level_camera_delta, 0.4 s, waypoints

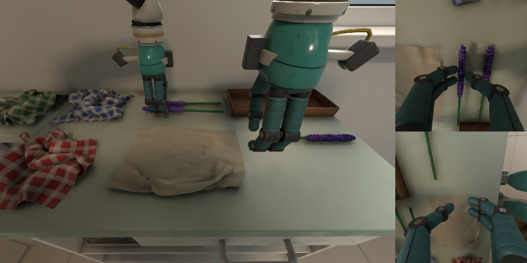R 97 161 176, 0 100 1, -1 1 -100, 25, tips 0 -22 145, 12 20 147, -12 21 147. L -95 213 338, 0 100 -1, 4 1 100, 12, tips 0 15 145, 12 -14 146, -12 -14 146. Base. Head 0 42. Camera 1049, 0 67 74, 100 0 0

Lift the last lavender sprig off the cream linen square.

R500500500500500500499t500500500i500499500m500500500 L498516512501497500488t500497499i500502499m500501500
